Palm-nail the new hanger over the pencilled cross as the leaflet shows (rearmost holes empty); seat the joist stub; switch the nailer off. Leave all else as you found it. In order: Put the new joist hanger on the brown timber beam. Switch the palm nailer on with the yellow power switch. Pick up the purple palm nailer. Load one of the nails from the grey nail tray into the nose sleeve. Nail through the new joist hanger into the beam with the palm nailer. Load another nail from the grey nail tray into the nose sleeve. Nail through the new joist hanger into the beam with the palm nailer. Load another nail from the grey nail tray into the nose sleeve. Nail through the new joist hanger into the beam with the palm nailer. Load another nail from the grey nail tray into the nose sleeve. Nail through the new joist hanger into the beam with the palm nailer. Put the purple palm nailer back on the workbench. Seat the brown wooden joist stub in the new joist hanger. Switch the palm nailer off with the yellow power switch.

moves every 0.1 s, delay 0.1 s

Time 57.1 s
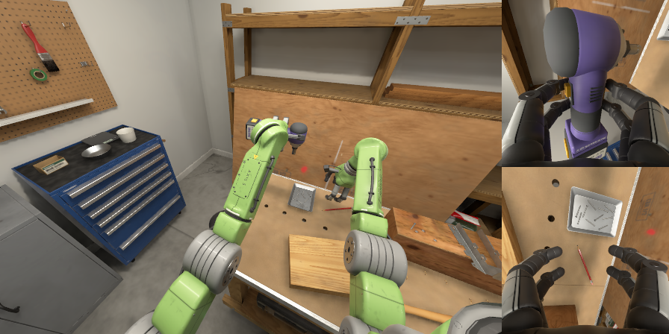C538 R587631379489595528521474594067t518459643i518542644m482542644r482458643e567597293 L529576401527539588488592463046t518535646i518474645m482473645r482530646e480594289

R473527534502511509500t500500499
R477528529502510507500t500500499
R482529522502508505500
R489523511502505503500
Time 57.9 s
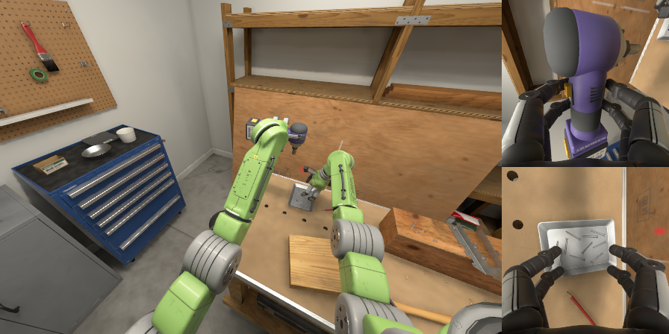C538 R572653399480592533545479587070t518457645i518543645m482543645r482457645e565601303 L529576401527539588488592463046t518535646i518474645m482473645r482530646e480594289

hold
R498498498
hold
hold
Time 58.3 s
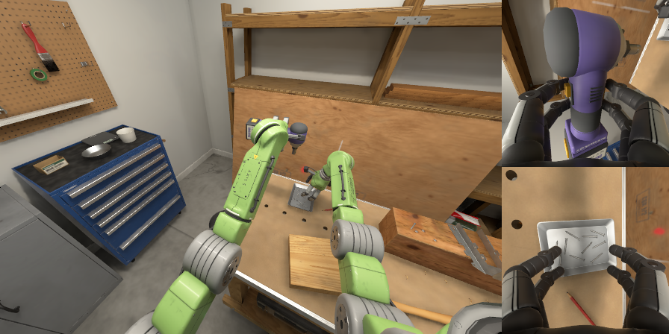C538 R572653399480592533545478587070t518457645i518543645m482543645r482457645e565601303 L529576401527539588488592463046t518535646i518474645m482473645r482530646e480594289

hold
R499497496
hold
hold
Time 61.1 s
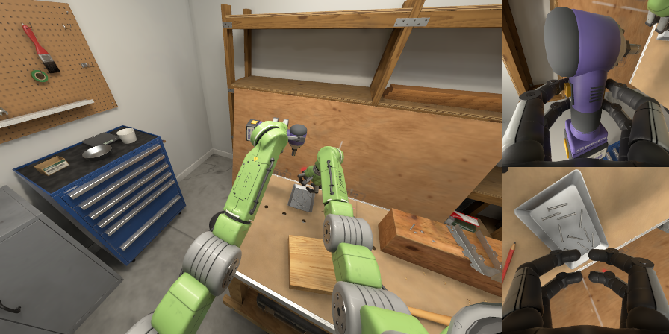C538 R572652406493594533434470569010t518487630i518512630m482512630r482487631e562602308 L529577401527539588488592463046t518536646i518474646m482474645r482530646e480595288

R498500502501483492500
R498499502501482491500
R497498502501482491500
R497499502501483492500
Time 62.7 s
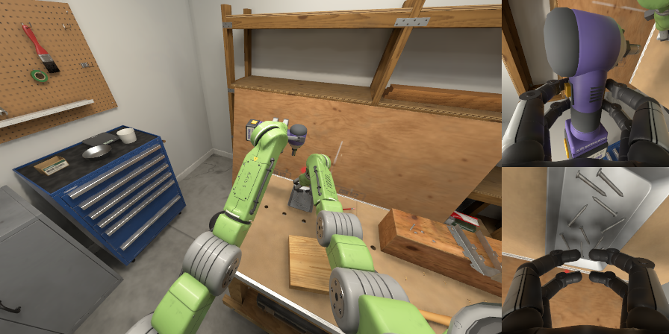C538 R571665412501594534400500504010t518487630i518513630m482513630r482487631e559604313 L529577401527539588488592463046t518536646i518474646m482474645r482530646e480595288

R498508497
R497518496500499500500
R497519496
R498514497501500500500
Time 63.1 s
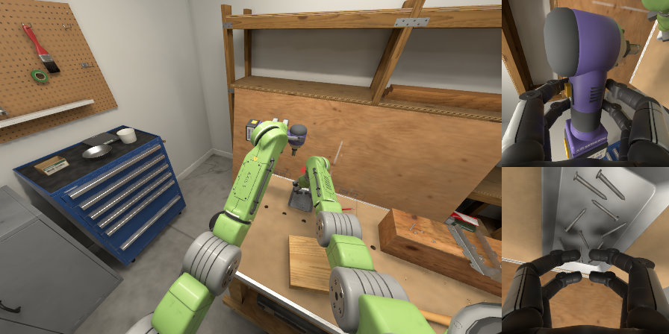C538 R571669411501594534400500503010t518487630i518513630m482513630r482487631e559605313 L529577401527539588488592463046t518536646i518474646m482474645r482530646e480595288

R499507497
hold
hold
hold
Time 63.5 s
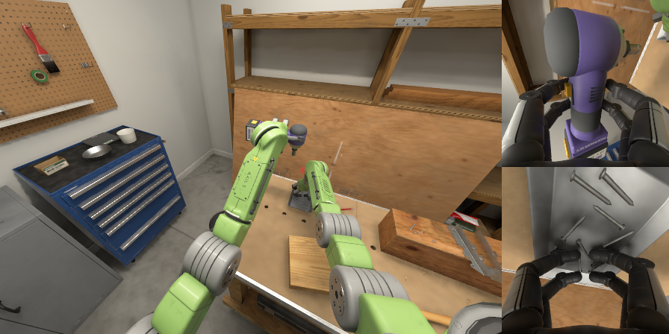C538 R571673412501594534400500503010t518487630i518513630m482513630r482487631e559606313 L529577401527539588488592463046t518536646i518474646m482474645r482530646e480595288

hold
R499499497
hold
R498499497t500500501
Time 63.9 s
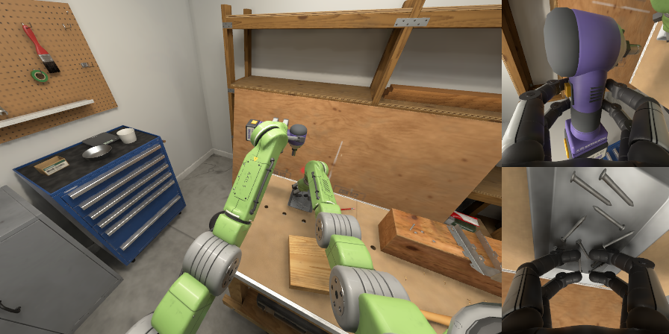C538 R571673412501594534400500503010t518487630i518513630m482513630r482487631e559606313 L529577401527539588488592463046t518536646i518474646m482474645r482530646e480595288

R498500497t500503501i500498501m500497501r500503500
Rt500505501i500496501m500495501r500505500
Ri500495501m500495500r500505500
R499499497t500504500i500495500m500494499r500505499
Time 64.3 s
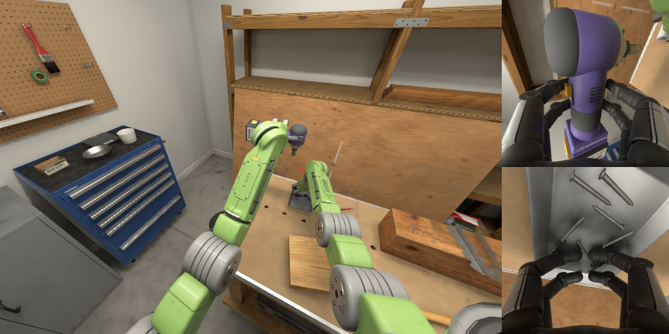C538 R571673412501594534400500503005t518490630i518511630m482510631r482489631e559606313 L529577401527539588488592463046t518536646i518474646m482474645r482530646e480595289

Rt500503500i500495500r500505500
R499500497t500500499i500498498m500498498r500502498
Rt500501498i500496497m500496497r500504497
hold
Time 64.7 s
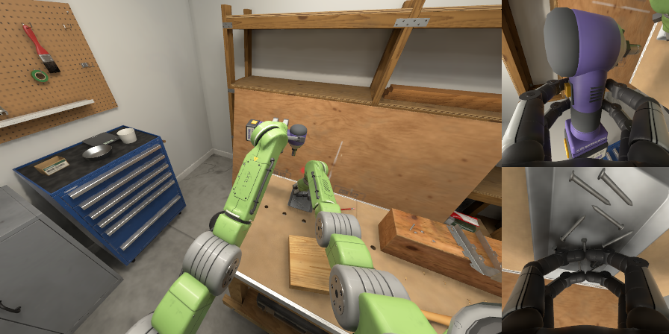C538 R571673412501594534400500503000t518493630i518507631m482507631r482493631e559606313 L529577401527539588488592463046t518536646i518474646m482474645r482530646e480595289

Rt500503499i500495498m500495497r500505497
Rr500505498
hold
hold
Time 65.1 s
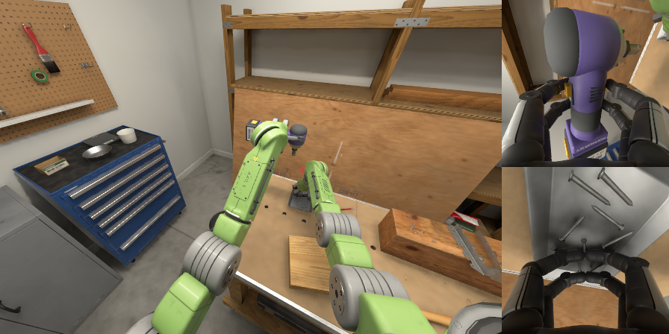C538 R570673412501594534400500503000t518493630i518507630m482506630r482494630e559606313 L529577401527539588488592463046t518536646i518474646m482474645r482530646e480595288

R499494497
R499490497
R499483497t500502499i500496498m500496498r500504498
R499479497t500501499i500497499m500497499r500502499
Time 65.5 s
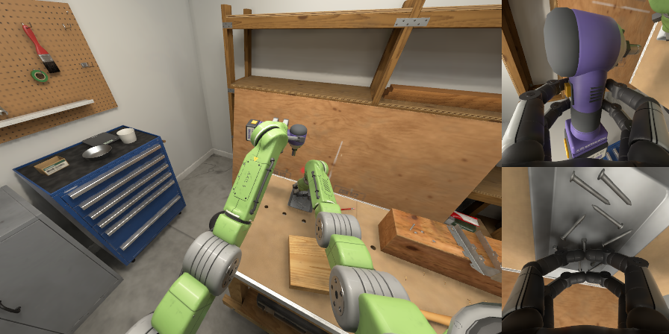C538 R570672412501594534400500503000t518493630i518507630m482506630r482494630e559606313 L529577401527539588488592463046t518536646i518474646m482474645r482530646e480595288

R499473497
R499472497
R498481497t500502499r500503499
hold
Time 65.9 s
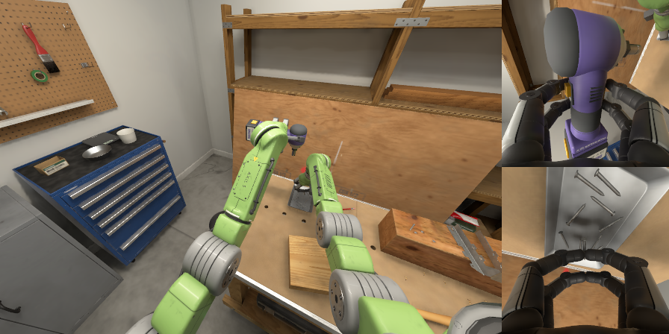C538 R571664412501594535400500503000t518492630i518507631m482506630r482494630e559604312 L529577401527539588488592463046t518536646i518474646m482474645r482530646e480595288

Li499535486m499536484r499456477
hold
R499496497t500503499i500496498m500495498r500504498
R499484496t500504498i500494497m500494497r500506497
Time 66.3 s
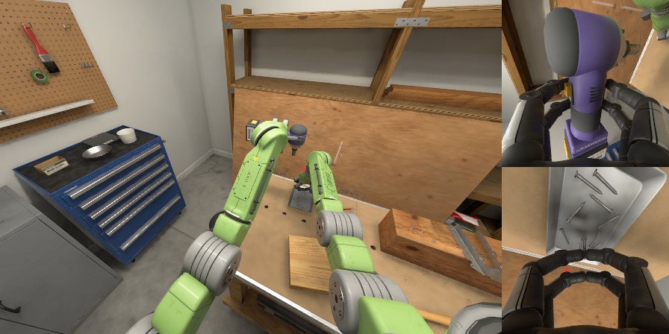C538 R570661412501594534400500503000t518492630i518507631m482506630r482494630e559603312 L529577401527539588488592463046t518536646i518474646m482474645r482530646e480595288

R499472496500501502500i500494496m500493496
R498467495500505506500t500505497i500492495m500492496r500507496
R497470494501510511500t500506496i500491494m500491495r500509495
R496478492501512513500t500507496i500490493m500490494r500510494
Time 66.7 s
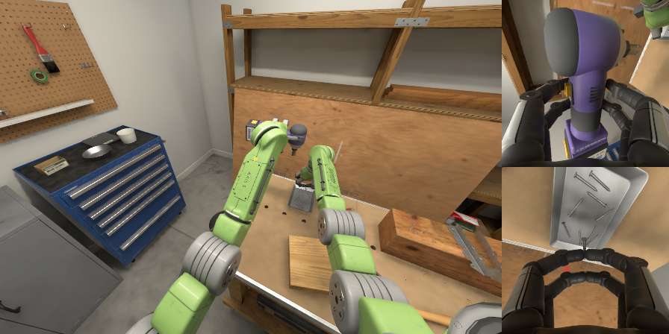C538 R570652411498594534400496506000t518493631i518507631m482505630r482494630e560601312 L529577401527539588488592463046t518536646i518474646m482474645r482530646e480595288

R496486492500512514500t500507495i500488492m500489493r500511493
R496490492500512515500t500508494i500487491m500487492r500513492
R496490492501513515500t500509494i500485490m500486491r500514491
R497490492501513514500t500508494i500487491m500487492r500513492
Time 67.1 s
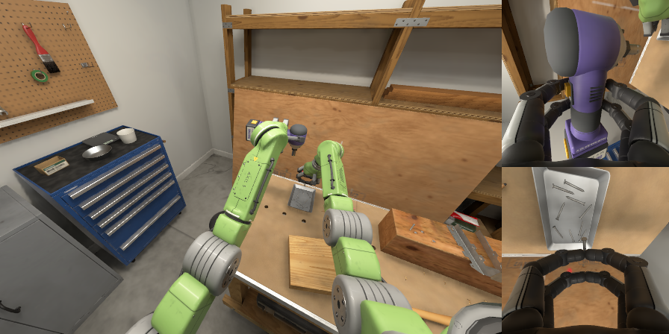C538 R569646409488592536405479521000t518493631i518507631m482505630r482494630e562600310 L529577401527539588488592463046t518536646i518474646m482474645r482530646e480595288

R496490492500512514500t500507495i500488492m500489493r500511493
R496490492499512514500t500506496i500489493m500490494r500510494
R496490492499512515500t500504498i500493496m500494497r500507497
R496490492498511515500
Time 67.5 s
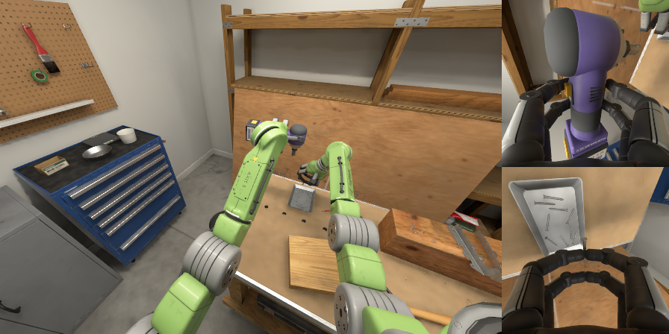C538 R567643407476588540417460538000t518493631i518507631m482505630r482494630e565601306 L529577401527539588488592463046t518536646i518474646m482474645r482530646e480595288

R496490492497510515500t500505497i500492495m500493496r500507496
R496490493497510515500t500504497i500493496
R496490492497510515500
R496489492497510515500
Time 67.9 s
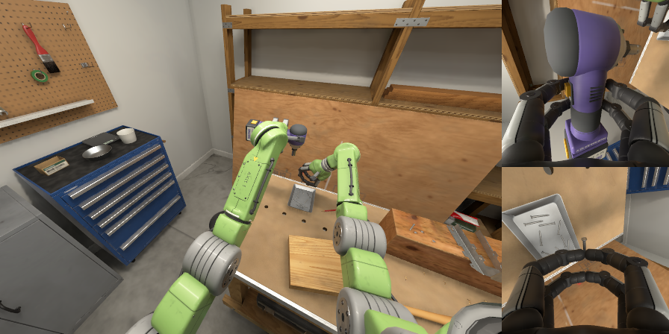C538 R565639405463583542437444554000t518493631i518507631m482505631r482494630e567600304 L529577401527539588488592463046t518536646i518474646m482474645r482530646e480595288

R495490492496510515500
R496490492496510516500
R496490492496510516500
R496491492495509515500t500505497i500492495
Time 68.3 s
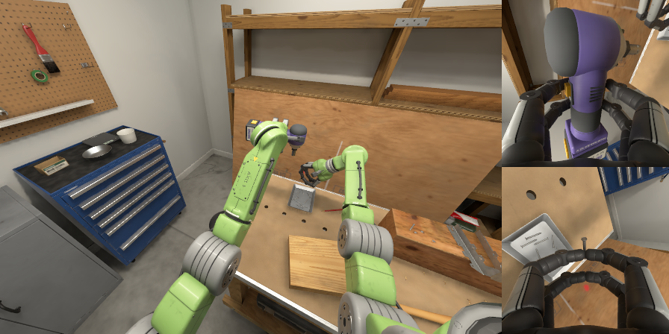C538 R564635402452575544460436565000t518493631i518507631m482505631r482494630e569600301 L529577401527539588488592463046t518536646i518474646m482474645r482530646e480595288

R496491492493508515500t500504497i500493496
R496490493493507515500
R495490493493507516500
R495490492493507516500
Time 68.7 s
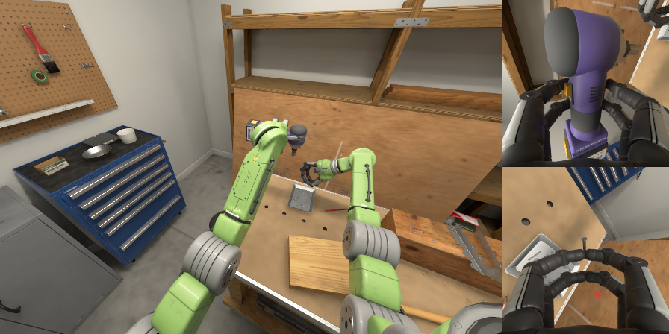C538 R562631400441568545483436575000t518493631i518507631m482505631r482494630e571599300 L529577401527539588488592463046t518536646i518474646m482474645r482530646e480595288

R496490492493508515500
R496490492493507515500
R496491492492507516500
R496491492492506516500e505504500 Le501497502
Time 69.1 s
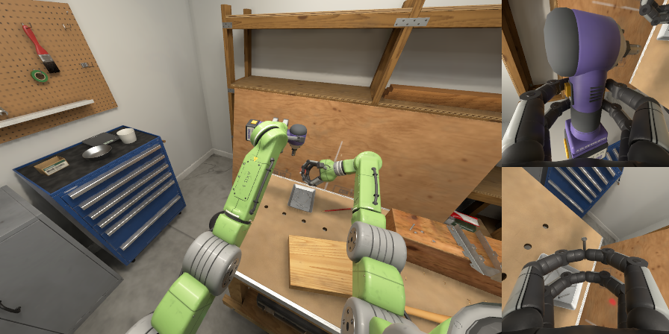C538 R561628398433559545503442581000t518493631i518507631m482505631r482494630e573598298 L529577401527539588488592463046t518536646i518474646m482474645r482530646e480595288

R496491492491506515500e505507501 Le501496502
R495490493491505515500t500505497i500492495e504502501
R495490493491504515500t500504497i500493495e505497503
R495490492490503515500e505499503
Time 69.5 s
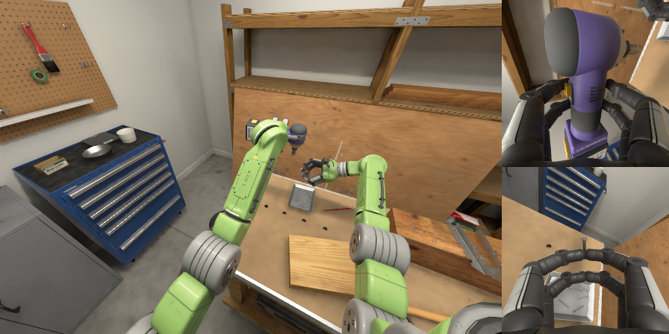C538 R560624396425549545523456587000t518493631i518507631m482505631r482494630e574598297 L529577401526539588488592462046t518536646i518474646m482474645r482530646e480593288

R496490492490503515500e505504503 Le501498503
R496490493490503515500i500493496e504503501
R494491494490504515500e502504501 Le501496502
R486490497491503514500
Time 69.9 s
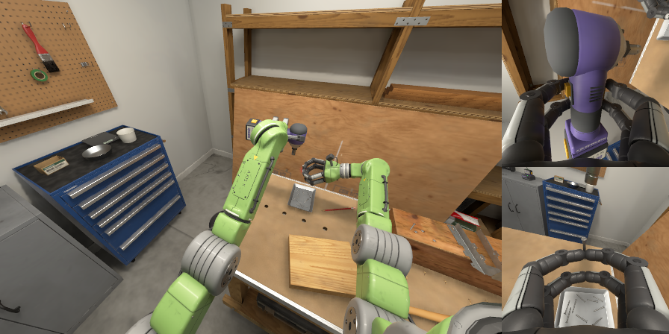C538 R558619394417536542537479590000t518493630i518507631m482505631r482494630e576599297 L529577401527539588488592463046t518536646i518474646m482474645r482530646e480593288

R478491501492503512500
R476491504495502507500
R480495505
R487496502501500501500
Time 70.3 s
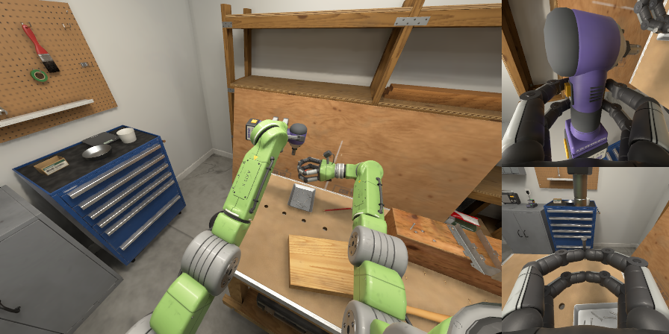C538 R552616395414528542543495590000t518493630i518507631m482505631r482494630e573601297 L529577401527539588488592463046t518536646i518474646m482474645r482530646e479593288

R495498499
hold
R500498497500500500500
hold
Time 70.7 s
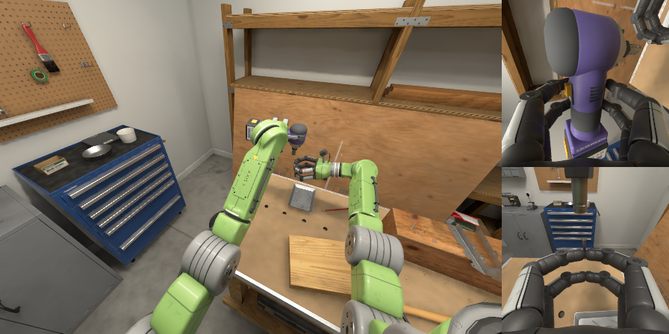C538 R548616396413526542543496590000t518493630i518507631m482505631r482494630e572601297 L529577401527539588488592463046t518536646i518474646m482474645r482530646e480593288

hold
B498496500
B495490499
B491483498
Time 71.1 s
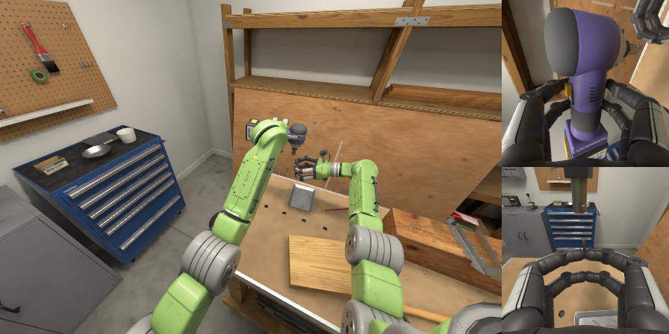C538 R548616396413527542543496590000t518493630i518507631m482505631r482494630e573601297 L529577401527539588488592463046t518536646i518474646m482474645r482530646e480593288

B487476496
B483469495
B479462495
B476457494
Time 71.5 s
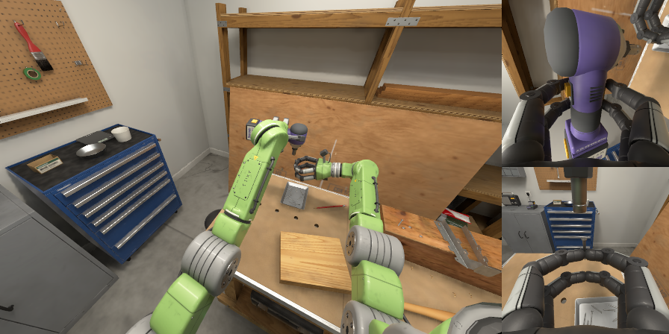C538 R549616396413527542543496590000t518493630i518507631m482505631r482494630e574601296 L529577401527539588488592463046t518536646i518474646m482474645r482530646e481593287

B474453494
B472449493
Li499535485m499536485r499456476 B470445493
B469442492
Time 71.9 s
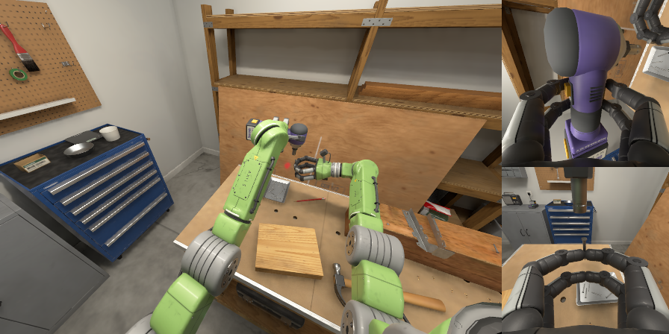C538 R548615396413526542543496590000t518493630i518507631m482505631r482494630e576601296 L529577401527539588488592463046t518536646i518474646m482474645r482530646e483593287

B468441492
B468441491
B468441492
B468442492
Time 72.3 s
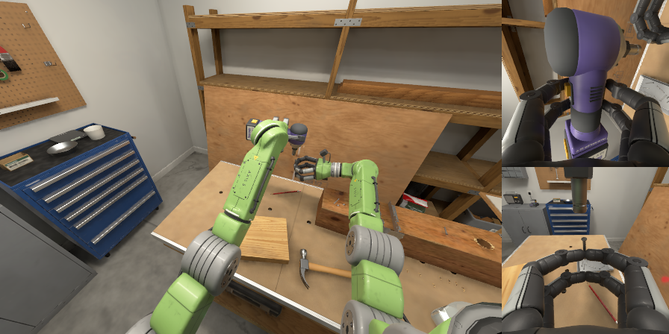C538 R548616396413526542543496590000t518493630i518507631m482505631r482494630e572601297 L529577401527539588488592463046t518536646i518474646m482474645r482530646e480593288

B469444493
B471447493
B473450493
B475455493
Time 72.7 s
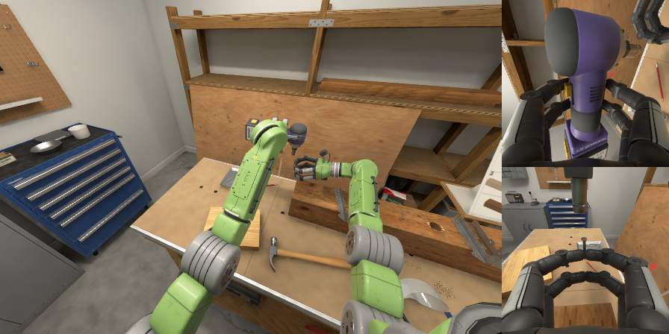C538 R548615396413526542543496590000t518493630i518507631m482505631r482494630e572601298 L528577401526539588488592463046t518536646i518474646m482474645r482530646e479593288

B478460494
B482466496
B486473497
B489480497
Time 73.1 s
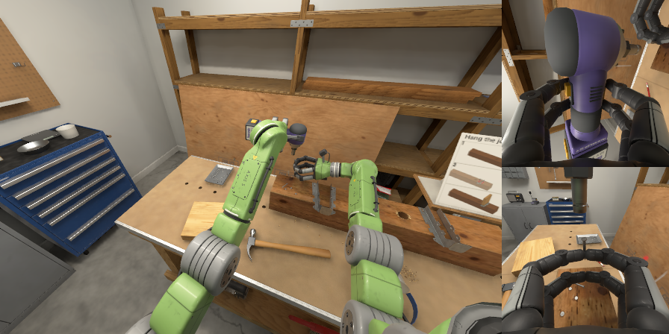C538 R547616397413526542543496590000t518493630i518507631m482505631r482494630e571601298 L528577401526539588488592463046t518536646i518474646m482474645r482530646e478593289

B492487498
B496493499
B499496500
B498493499
